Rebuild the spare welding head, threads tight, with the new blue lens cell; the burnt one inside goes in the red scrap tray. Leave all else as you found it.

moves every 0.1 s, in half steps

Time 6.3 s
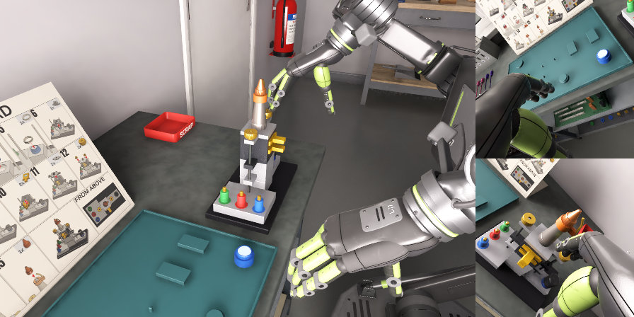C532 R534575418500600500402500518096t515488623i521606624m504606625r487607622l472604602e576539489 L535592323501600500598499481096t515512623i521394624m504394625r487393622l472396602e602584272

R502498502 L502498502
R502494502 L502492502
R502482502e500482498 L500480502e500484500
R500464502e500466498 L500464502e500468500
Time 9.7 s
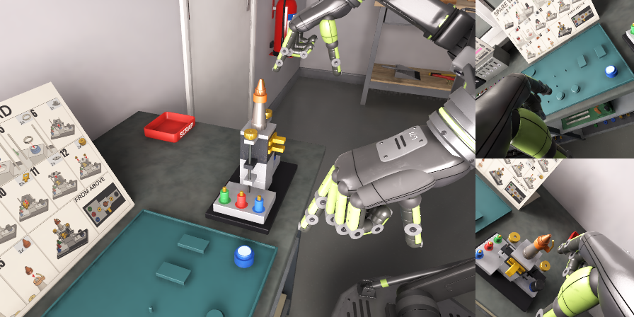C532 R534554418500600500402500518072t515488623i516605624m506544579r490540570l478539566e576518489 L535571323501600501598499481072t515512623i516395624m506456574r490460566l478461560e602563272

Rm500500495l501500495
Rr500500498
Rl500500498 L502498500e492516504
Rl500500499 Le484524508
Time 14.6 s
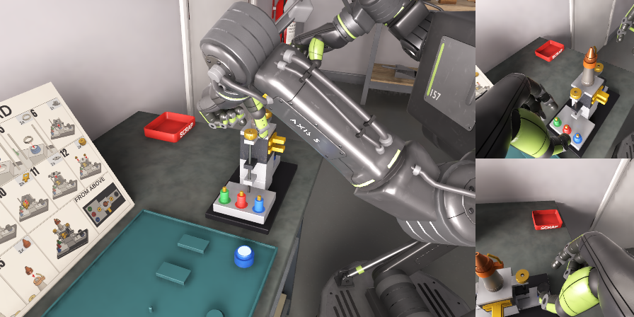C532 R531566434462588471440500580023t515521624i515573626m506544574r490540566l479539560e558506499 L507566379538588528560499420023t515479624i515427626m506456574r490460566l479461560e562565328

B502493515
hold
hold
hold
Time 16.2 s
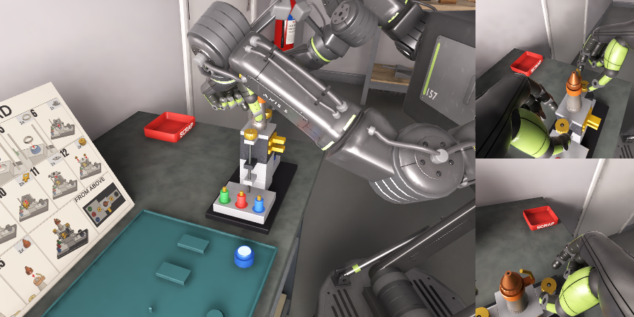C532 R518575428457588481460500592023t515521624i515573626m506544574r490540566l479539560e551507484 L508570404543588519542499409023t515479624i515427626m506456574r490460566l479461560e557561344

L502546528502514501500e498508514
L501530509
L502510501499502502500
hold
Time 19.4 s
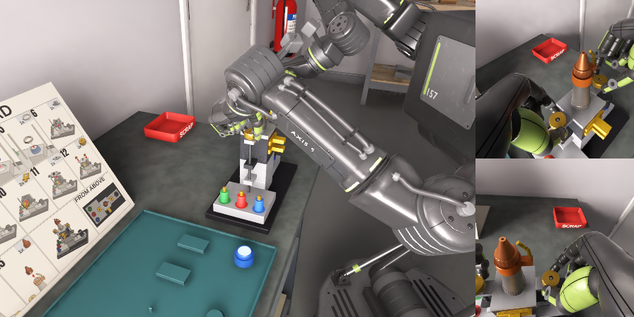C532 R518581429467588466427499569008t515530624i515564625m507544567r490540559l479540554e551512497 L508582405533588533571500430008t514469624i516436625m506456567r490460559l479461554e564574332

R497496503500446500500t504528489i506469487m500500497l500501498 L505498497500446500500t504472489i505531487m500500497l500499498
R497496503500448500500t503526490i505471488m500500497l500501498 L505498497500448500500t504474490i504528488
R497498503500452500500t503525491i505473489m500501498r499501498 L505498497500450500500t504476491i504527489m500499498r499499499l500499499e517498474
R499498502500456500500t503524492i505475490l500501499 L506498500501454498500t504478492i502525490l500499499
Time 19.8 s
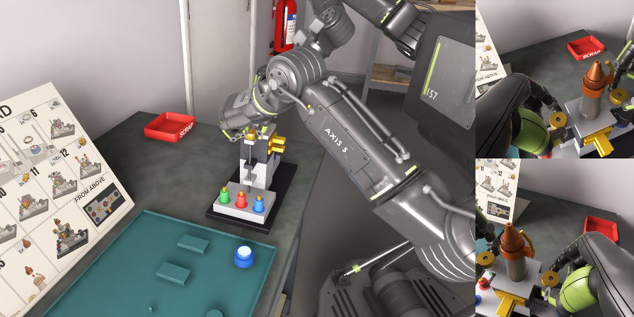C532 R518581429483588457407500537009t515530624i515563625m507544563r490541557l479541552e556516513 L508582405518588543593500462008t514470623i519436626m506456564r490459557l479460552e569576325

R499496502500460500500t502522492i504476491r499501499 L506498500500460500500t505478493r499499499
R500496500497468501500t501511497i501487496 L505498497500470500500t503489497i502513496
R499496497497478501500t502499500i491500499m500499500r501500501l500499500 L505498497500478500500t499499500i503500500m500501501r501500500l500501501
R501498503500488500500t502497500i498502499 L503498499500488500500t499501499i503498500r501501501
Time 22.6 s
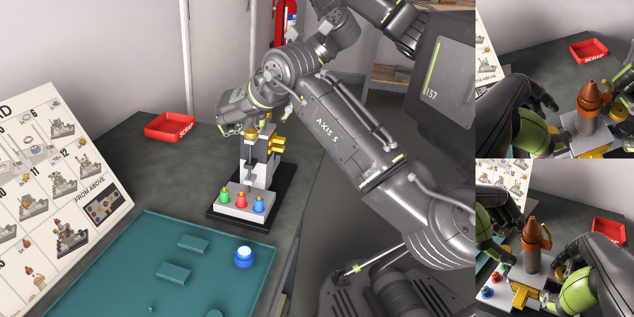C532 R520581423482588456407499536019t515523624i516570625m506543574r490541566l478539559e553515508 L506582411518588543593499462017t518476625i515430626m507457574r490460566l478461559e566575329

R478498503 L529498495t499493499
R467498517i500498500e507502517 L540496481t498500500
R471498524i499504501e510504522 L533496477t497504500
R489496522i499505501 L515498480
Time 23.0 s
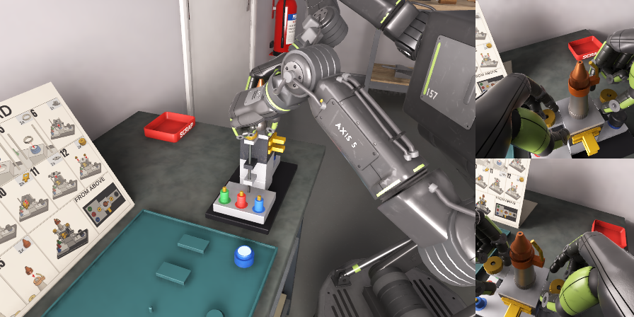C532 R514581427483588456407500536018t515523624i516567625m506543574r490541566l478539559e554516510 L512582407518588543593500463016t516474624i515429626m507457574r490460566l478461559e569576325

R502498520i499505501 L502498482
R506498521 L494498479
R508498521t497503500 L493498475t500501500i499503499
R506496521t496506500 L496498473i499506498
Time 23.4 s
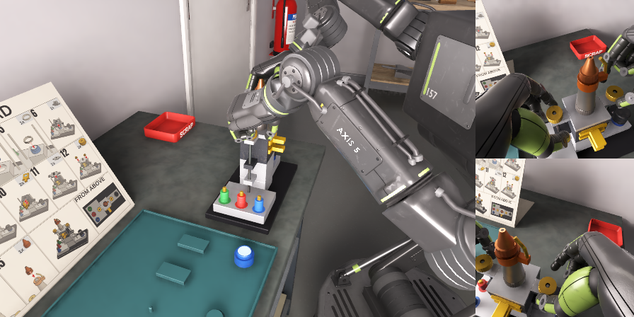C532 R515581431483588456407500536025t518517625i515570626m506544574r490541566l478539559e556517515 L511582404518588543592500462022t515476624i515422626m507457574r490460566l478461559e571576323

R502496521t496508500 L502500475i500509498
R497498522t496510499 L505500477i500511498
R503498518t497511499 L502498482i501512498
R514496509t499511498 L492498493i501512498
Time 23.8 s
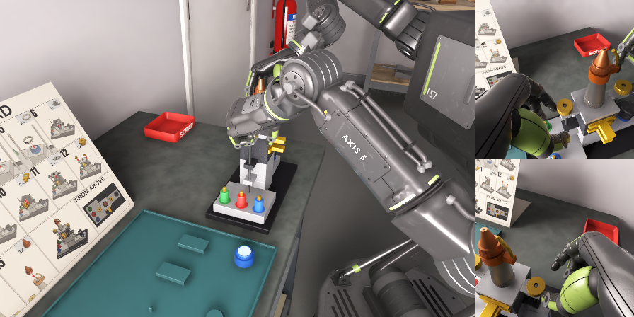C532 R515581434483588456407500536017t512525625i515570626m506544574r490541566l478539559e559518519 L511582399518588543593500462018t515477624i515431624m507457574r490460566l478461559e572576320

R528498496t501506499 L477498505i501508499
R539498483t502498500 L465498518i501501500
R533498477t502495501 L469498524i500496501
R514498477 L489498522i500495502
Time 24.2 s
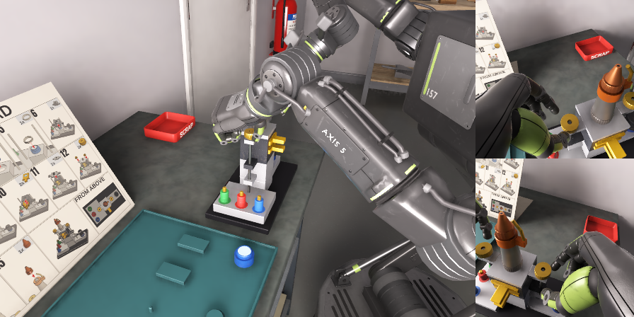C532 R522581431482588456407499536017t514525624i515571626m506544574r490541566l478539559e558517516 L504582403518588543593499462018t515477625i516433624m507456574r490460566l478461559e569575325

R500498479 L505498518
R497498478 L510498520e495492503
R497498476i501496499 L510498522t503497500e496498505
R499498477 L505498523t505495500e494502511
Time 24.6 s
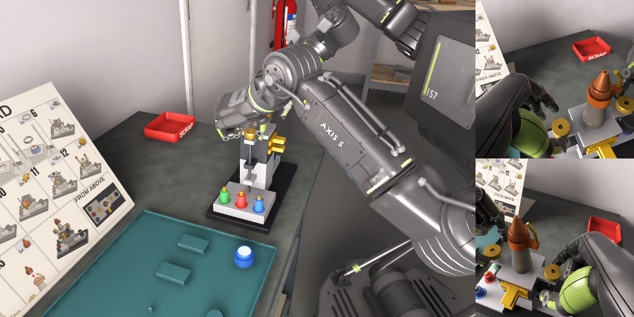C532 R520581427482588457407499537022t515524625i514577626m506544574r490541566l478539559e555516512 L506582406518588543593499462024t512482625i515430626m507456574r490460566l478461559e567574326

R503498478i501491499 L503498524t505493499e492500512
R507500479i501490499 L499498523t505491499
R504500482i501489499e494492479 L503496516t503489499
R492498491i501488498 L515496507t501490499
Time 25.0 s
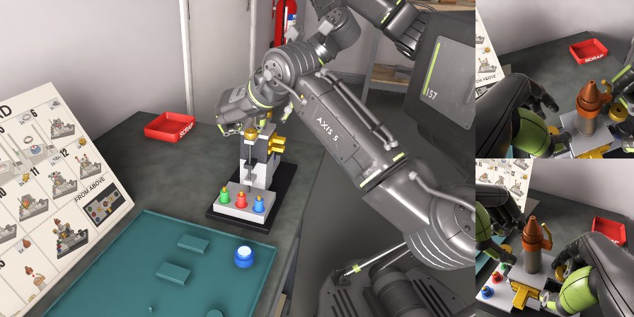C532 R520581423482588456407499536019t515523625i515571626m506543574r490541566l478539559e554515507 L506582411518588543593499462017t518476624i515430626m507456574r490460566l478461559e566574329

R478496503i501490498 L529498495
R465498518 L539498483t498500500
R471498524i500503501 L533498477t498504500i500500499
R489498522i499506501 L515498478
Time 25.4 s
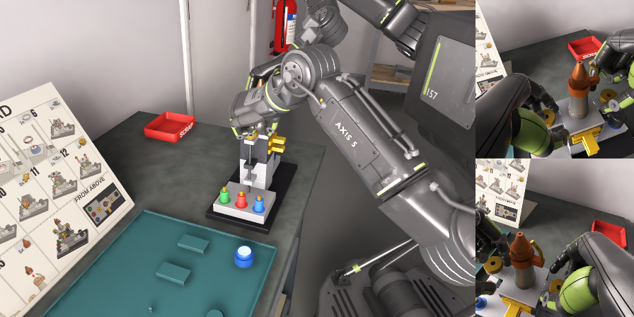C532 R514581427483588456407500536017t515523625i516566625m506543574r490541566l478539559e554516511 L512582407518588543593500462016t516474624i516430626m507456574r490460566l478461559e569575324

R502498520i499506501 L502498482
R508498521t499501499 L494498479i499501500
R508498521t497503499 L493498475i499503500
R504496520t496506498 L498498474i498506499
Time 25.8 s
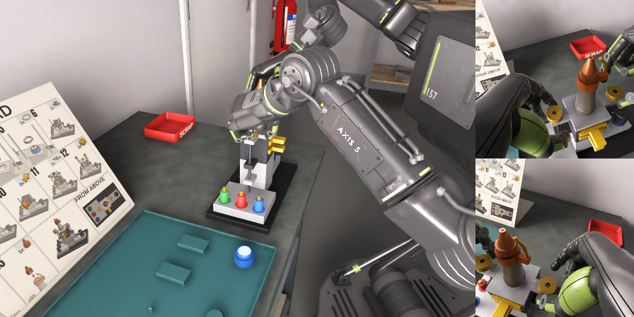C532 R515581431483588456407500536025t517517625i515570625m506544574r490541566l478539559e556517515 L511582404518588544592500462022t516476624i515422626m507456574r490460566l478461559e571575322

R502496521 L502498475i499509499
R497496522t497510498 L505500477i500512498
R503496518t498510498 L501500484i501513498
R514496509t500509499 L490498493i502513498
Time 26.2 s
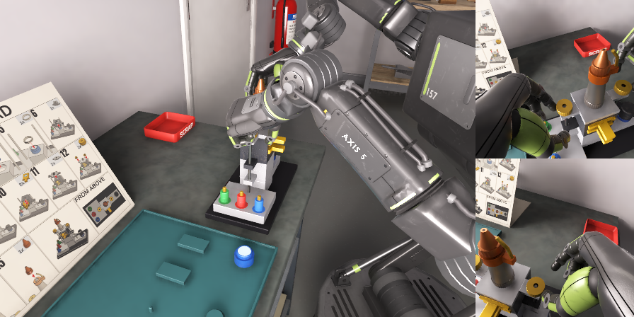C532 R515581434483588456407500536016t513525623i515570625m506544574r490541566l478539559e559519519 L510582399518588543593500463018t516476624i514430625m507457574r490460566l478461559e572575320

R518498502t501505500 L486498498
Rt502498501
Rt502496501 L500498500i500496501
R502498501t501495501 Li499494501
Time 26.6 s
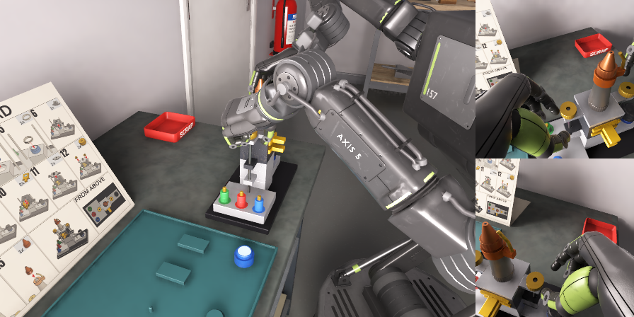C532 R517581435482588456407499536017t515525624i515570625m506544574r490541566l478539559e559519519 L509582399518588543593499462016t516476624i515434625m507457574r490460566l478461559e572575321

hold
R513498493 L492498506
R529498482 L476498517
R531498476e490482472 L474498523i500499500
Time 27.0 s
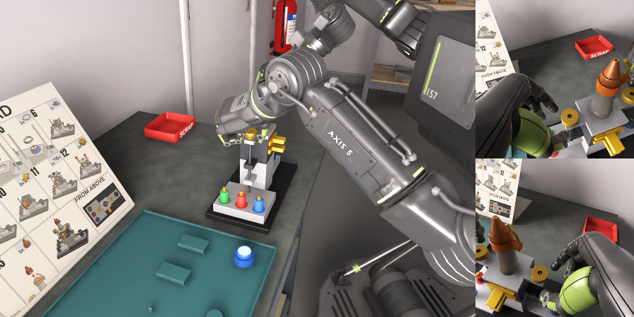C532 R521581432483588456407500536019t515523624i515570625m506544574r490541566l478539559e558518518 L505582402518588543593499462018t516476624i515430625m507456574r490460566l478461559e570575323

R515498478 L489498522
R502498480 L505496518
R497498478 L509498519t501499500
R497498478i501496500 L507498523
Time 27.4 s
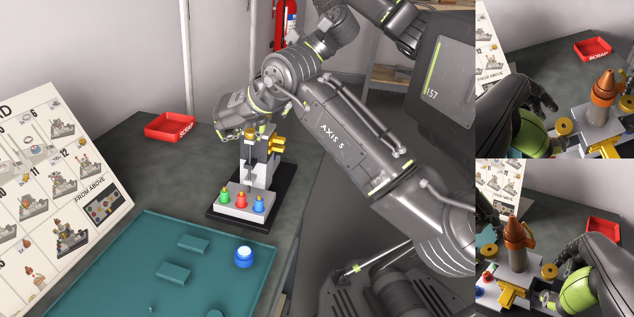C532 R521581428482588457407499537022t515523624i514576626m506544574r490541566l478539559e556515513 L505582405518588543593499462023t512481624i515430625m507456574r490460566l478461559e568574326

R499498477 L507498523t504496500
R503498476i502491499 L505498523t505493500
R507500477i502489499 L499498523t505491500
R502500482i501488499 L503496518t504490500
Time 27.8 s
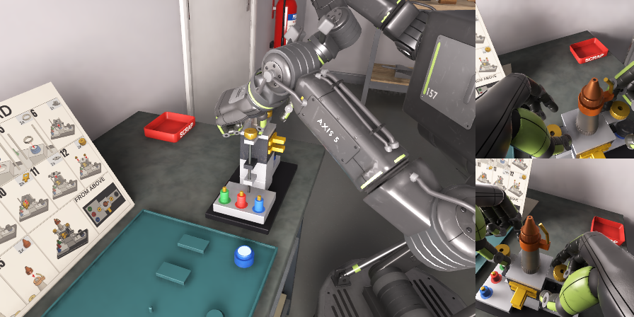C532 R520581424482588456407499536021t515523624i515574626m506543574r490541566l478539559e554515508 L506582410518588543593499462022t517480625i515430625m507456574r490460566l478461559e566574329

R490498491i501488499 L515496507t501490499
R478498503 L529498495
R467498519i500498499 L539498483t498500499
R471496524i499504500 L533498477t498504500
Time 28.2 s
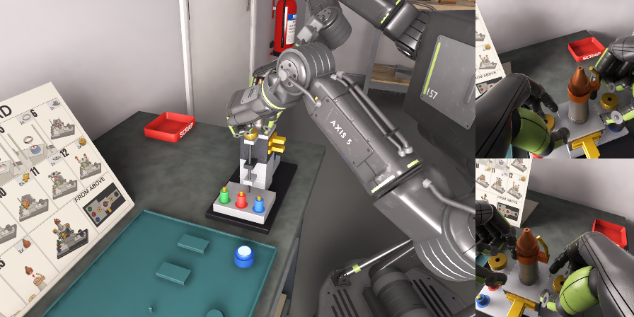C532 R515581426483588456407500536016t515523624i516565625m506543574r490541566l478539559e554516509 L512582408518588543593500462015t517473624i515430625m507456574r490460566l478461559e568575326

R489496522i499506500 L515498480
R502498520i499505501 L502498482
R508498521 L495498477i500502500
R508498521t498503499 L493498475t499501500
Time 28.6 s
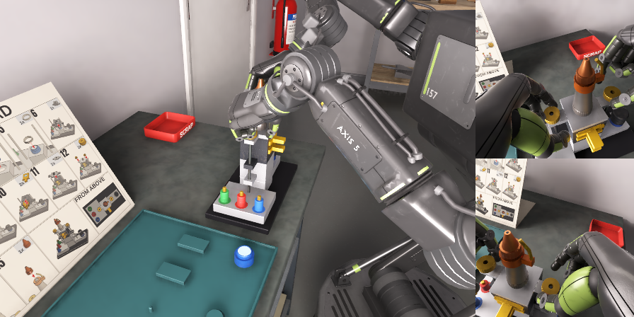C532 R515581430483588456407500536024t517518625i515570626m506544574r490541566l478539559e556517514 L511582405518588543592500462021t516476624i515424626m507456574r490460566l478461559e570576323

R505498523t497506499e515498519 L498498474i499507499
R502498521t496508499 L502500475i500510499
R497496522t496510499 L505500477i500512499
R501498517t498510499 L501498484i501513499
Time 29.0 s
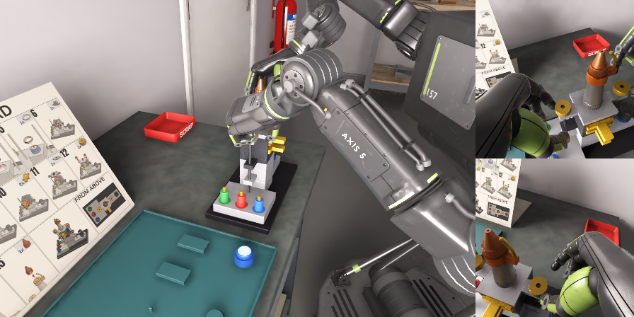C532 R515581434483588456407500536020t512522624i515570626m506544574r490541566l478539559e558518518 L511582400518588543593500463021t515477624i514426626m507457574r490460566l478461559e572576321

R514498509t500509499 L490498493i502513498
R528498496t501506499 L477498505
R539496483t502499500 L467498519i501503499
R533498477t502496501 L472498523i499496501
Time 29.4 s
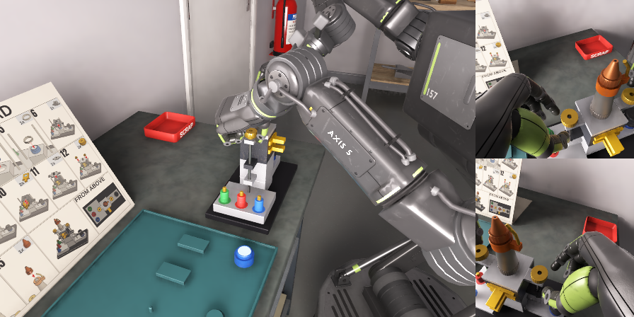C532 R521581432482588456407499536015t514528624i515570626m506544574r490541566l478539559e559517518 L505582402518588543593499462015t515477624i516436624m507457574r490460566l478461559e570575324

R515498478 L489498522i499494501
R500498479 L503498518
R497498478t500498500 L508496519i500497500
R497498476i501496499 L510498522t503497500
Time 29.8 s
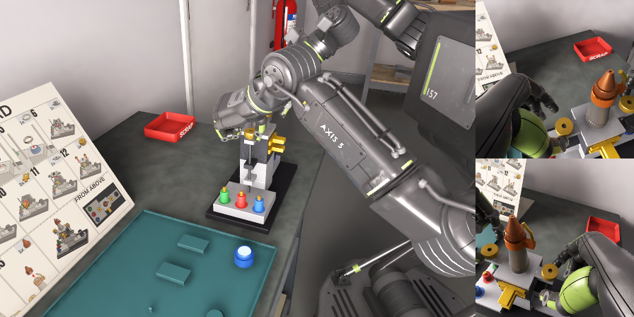C532 R521581428482588457407499537021t515524625i514576626m506544574r490541566l478539559e556516513 L505582405518588543593499462023t511481624i515430625m507456574r490460566l478461559e568574326

R499498477 L507498523t505495500
R503500478i502491499 L503498524t506493500
R507500479i501490499 L499498523t506491500
R504498482i501489499 L503498518t505490499
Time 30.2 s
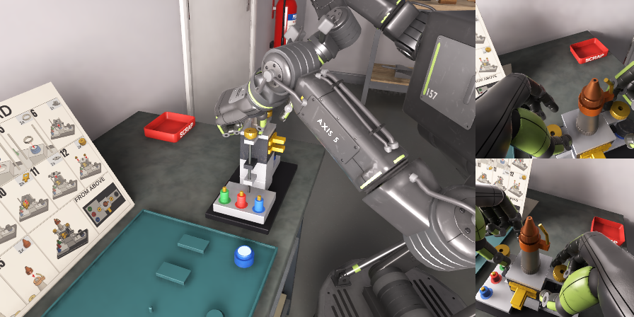C532 R520581424482588456407499536021t515523624i515574626m506543574r490541566l478539559e554515509 L506582410518588543593499462022t518480625i515430625m507456574r490460566l478461559e566575329

R492498491i501489498 L514496509t502490499
R478498503i501491498e501500503 L528496496t500493499
R467498519i500496499 L540498481t498500500
R471496524i499503501 L533498475t497504500
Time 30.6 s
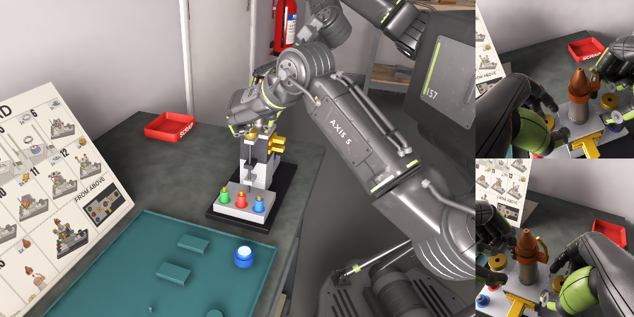C532 R515581426483588456407500536016t515523624i516565624m506543574r490541566l478539559e554515509 L512582408518588543593500462014t518473624i515430625m507456574r490460566l478461559e568576326

R489498522i499505501 L515498478
R503498518i499505501 L502498482t498503500
R507498519 L494498479
R508498521t497503499 L493498475i499504500
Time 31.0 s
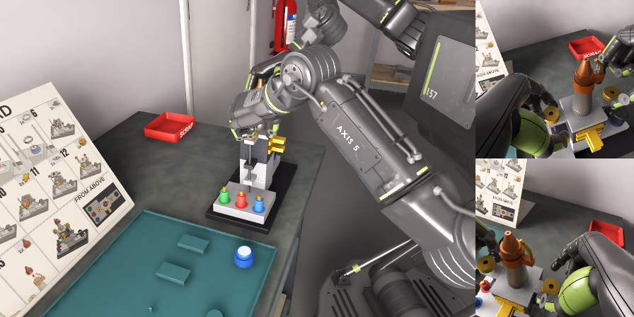C532 R515581429483588456407500536023t518518625i515570625m506544574r490541566l478539559e556517513 L512582405518588543592500462021t515476624i516424626m507456574r490460566l478461559e570576323

R505498523t496506499 L496498473e506492487
R502498521t496508499 L502498475i499509499
R497496522t496509499 L505498477i500512498
R503496518t498510499 L501500484i501513498
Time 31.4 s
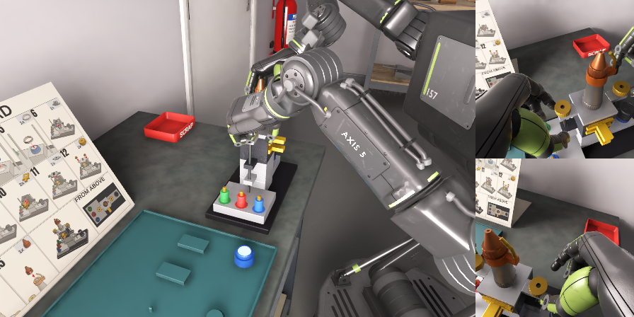C532 R515581434483588456407500536020t512522625i515570625m506544574r490541566l478539559e558518518 L511582400518588543593500463021t515477624i514425626m507457574r490460566l478461559e572575320

R514496509t500509499 L490500493i502513498
R518498502t501505499 L488498498i502510499
Rt502498500 L494496500i501503500
Rt502496500 Li500496501
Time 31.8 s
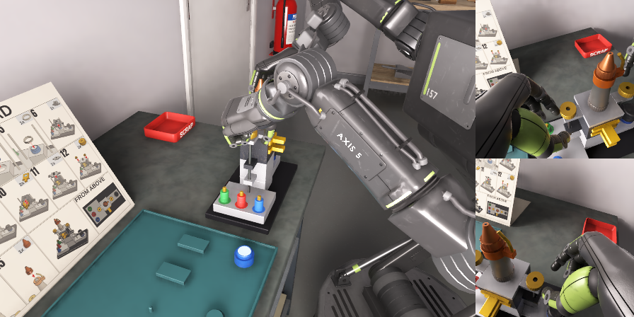C532 R517581435482588456407499536015t514527624i515570625m506544574r490541566l478539559e559518519 L509582399518588543593499462015t515477624i516436624m507457574r490460566l478461559e572575321

R502498501 Li499494501
Li499495501
R513498493 L492498506i499497500
R529498482 L476498517
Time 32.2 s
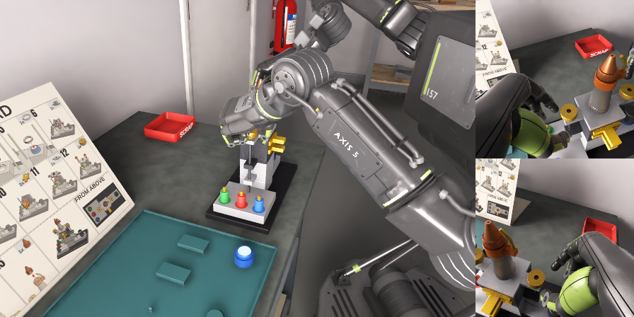C532 R519581434482588456407500536018t515524624i515570625m506544574r490541566l478539559e559518519 L507582400518588543593499462018t515476624i515430625m507456574r490460566l478461559e571575322

R531498476 L474498523i500499500
R515498478 L489498522
R500498479 L503498518
R497498478e491490476 L509498519
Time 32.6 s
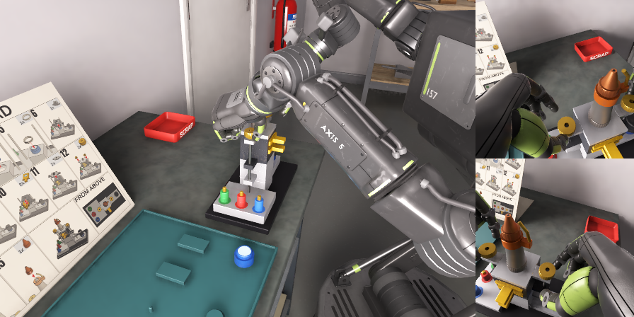C532 R521580429482588457407499537020t515524624i514574626m506544574r490541566l478539559e557516514 L505582404518588543593499462021t511479624i515430625m507456574r490460566l478461559e568574326

R497500476i501497500 L510498522
R499500477i502494500 L507498523t505495500
R503500478i502491499 L503498524t506493500
R507498479i502490499 L500498525t506491500
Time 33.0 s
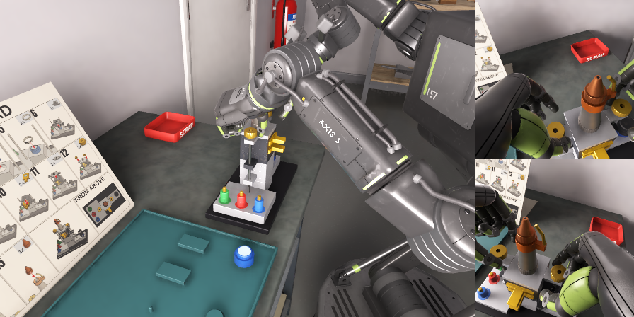C532 R520581425482588456407499537021t515524624i515576626m506543574r490541566l478539559e555515509 L506582409518588543592499462024t515482625i515430625m507456574r490460566l478461559e567574328

R503498484i501489498 L505498518t504489499
R490498491i501489498 L515498507
R479498502i500491498 L529498495t500494499
R467498517t500500501i500497500 L540496481t498501500
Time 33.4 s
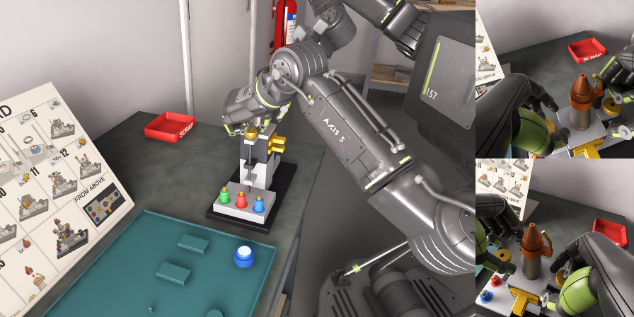C532 R517581424483588456407500536016t515524624i516565624m506543574r490541566l478539559e554515508 L510582410518588543593500462014t518472624i515430625m507456574r490460566l478461559e567575328

R471496524i499503501 L533496477t497504500
R489498522i499505501 L513498479
R502498520 L500500481
R508498521 L494500479
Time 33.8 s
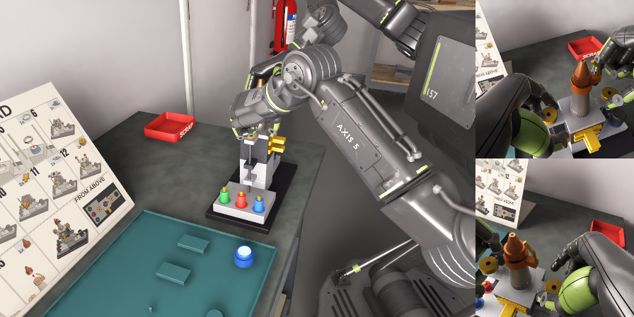C532 R514581428483588456407500536021t518520625i515569625m506544574r490541566l478539559e555517513 L512582406518588544592500462020t515476624i516426626m507456574r490460566l478461559e570576324

R507498523t497503499i500501500 L495498475i499503499
R503498522t496505498 L498498474i499506499
R502498521t496507498 L502500475i499509499
R497498522t496509498 L505500477i500512498
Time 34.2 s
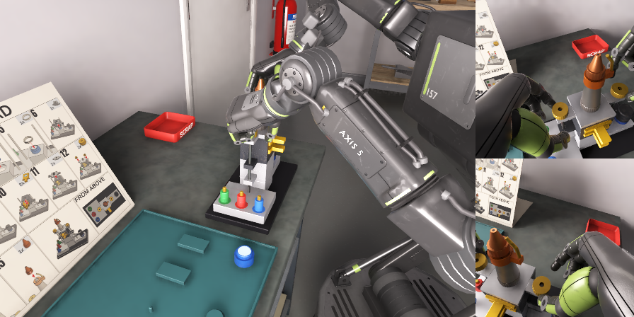C532 R515581433483588456407500536023t514518624i515570625m506544574r490541566l478539559e557518517 L511582401518588543593500462022t515477624i514423626m507456574r490460566l478461559e571576322

R503496518t498510498 L501498484i501513498
R514496509t500509499e508494507 L490498493i502513498
R528496496t501504500 L478498503i501510499
R539498483t502498501 L467498517i501502500
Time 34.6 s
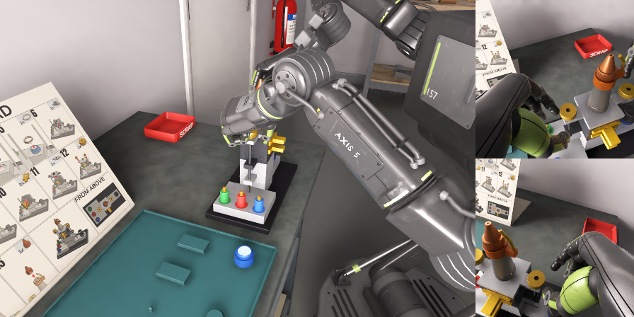C532 R519580434482588456407499536014t513528623i515570625m506544574r490541566l478539559e559518519 L508582400518588543593499462015t515477624i515436624m507457574r490460566l478461559e571575322

R533498477t502496501 L471498524i500496501
R514498477 L488498524i500494501
R500498479 L503498518
R497498478 L508498519
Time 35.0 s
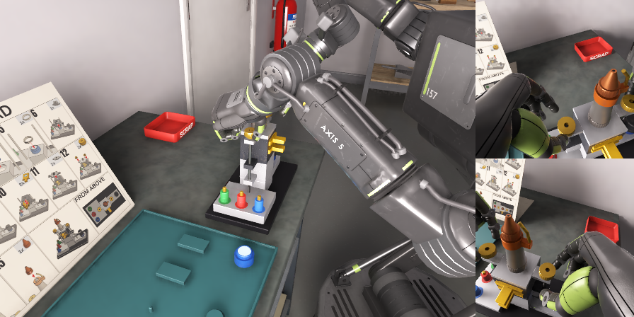C532 R521580429482588457407499537020t515524624i514574626m506544574r490541566l478539559e557516514 L505582404518588543593499462021t512479624i515431625m507456574r490460566l478461559e568574326

R499498477 L510498522
R501500477i501494500 L507498523t505495500
R503500478i501492499 L503498524t506493500
R507498477i501490499 L499498523t506491500
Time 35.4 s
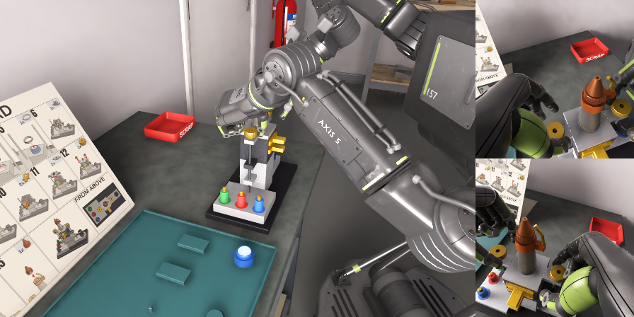C532 R520580425482588456407499537021t515524624i514577626m506543574r490541566l478539559e555515510 L506582409518588543592499462024t515482625i515430625m507456574r490460566l478461559e567574328

R502498482i501489499 L503496516t504490499
R490500491i501488498 L515496507t501490499
R478498503i501490498 L528498496e510498482
R467498517i500497499 L539498483t498500500
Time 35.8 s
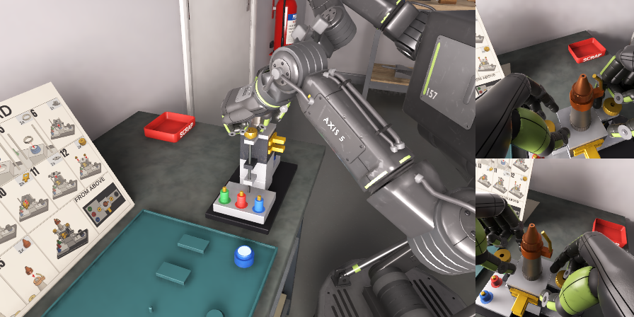C532 R517580424483588456407500536016t515524624i516565624m506543574r490541566l478539559e553516508 L509582410518588543593500462013t518472624i515430625m507456574r490460566l478461559e567574328

R471498524i500503501e510504522 L533496477t497504500
R489498522i499505501e510500520 L515498478
R502496520i499505501 L500498481
R508498521 L494498479i499501500
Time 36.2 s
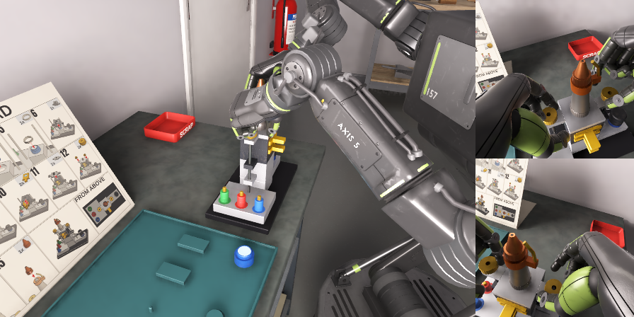C532 R514580429483588456407500536022t518520625i515569625m506544574r490541566l478539559e555516513 L512582406518588543592500462020t515476624i516426626m507456574r490460566l478461559e570575323

R508498521t497503499 L493498475
R505496523t495505499 L498500474i499506499
R502496521t495507499 L502500475i499509499
R497498522t496509499 L505500477i500511498
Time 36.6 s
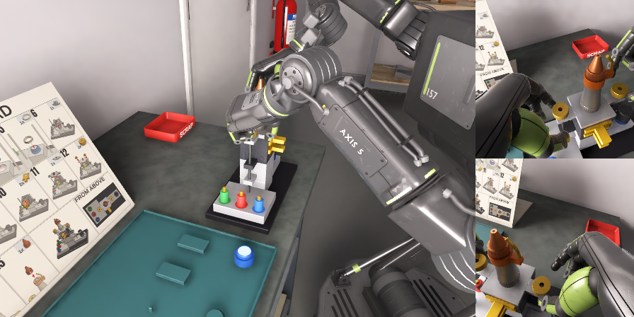C532 R515580433483588456407500536023t513519625i515570625m506544574r490541566l478539559e558517517 L511581401518588543593500462021t515476624i514423626m507456574r490460566l478461559e571575321

R503498518t498510499 L501500484i501512498
R514496509t500508499 L490500491i502512498
R518496502t501503500 L488498498i501510499
R513498500t502498500 L494498500i500502500
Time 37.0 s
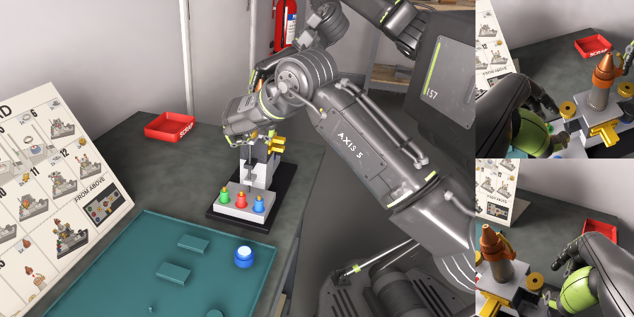C532 R517580435483588456407499536015t513527624i515570625m506544574r490541566l478539559e559518520 L509582399518588543593499462015t515476624i515436624m507457574r490460566l478461559e572575321

Rt502496501 Li500496501
Li500494501
hold
R511498493 L492496506
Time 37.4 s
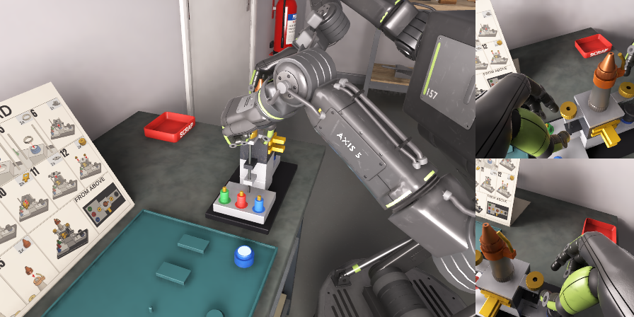C532 R517580435482588456407500536019t514523625i515570625m506544574r490541566l478539559e559518520 L509582399518588543593499462018t515476624i515430625m507456574r490460566l478461559e572575321

R529498482 L476496517
R531498476 L474498523
R515498478 L491498522
R502498480 L504498520
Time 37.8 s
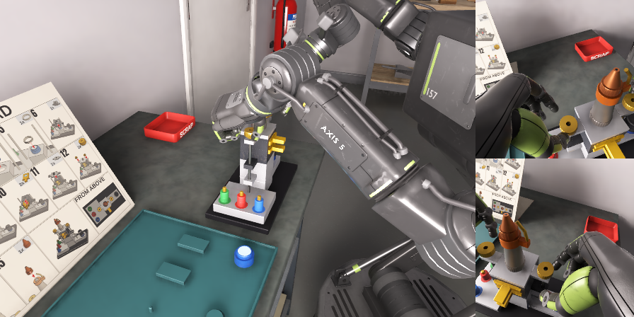C532 R521580430482588456407499537020t515523625i514573626m506544574r490541566l478539559e557516515 L505582404518588543593499462019t513478624i515430625m507456574r490460566l478461559e568574325

R496498480 L509498519
R497498478i501496500 L508498521
R499498477i502494500 L507498523t505496500
R503498476i502491499e491490474 L505498525t506493500
